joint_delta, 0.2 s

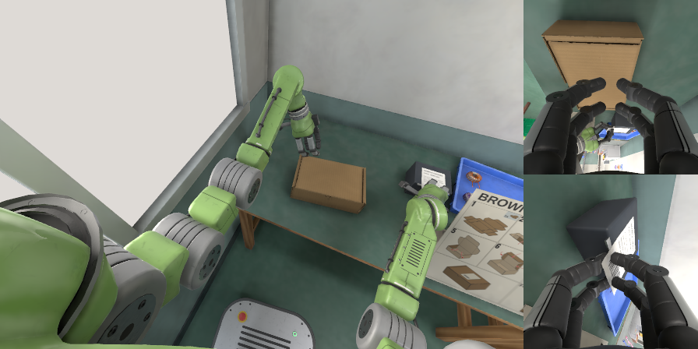R joints 18 -13 46 69 -4 -51 33, 637 -437 859, 73 -46 -50, 43 -26 87, 0, tips 18 -7 146, 18 7 146, -18 8 146, -18 -6 146. L joints -11 39 32 42 76 -135 -111, 643 -14 945, 0 -42 -91, 100 -1 0, 13, tips 18 14 147, 18 -14 147, -18 -14 147, -18 14 146. Torso joints 657. Base. Camera 105 18 1495, 57 16 -81, 26 -96 0

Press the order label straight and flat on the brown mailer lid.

R500499500500502497500500t500507496i500486493m500487494r500511494 L500500500500500500500501t500499499i500500500m500500500r500500500 B500500500
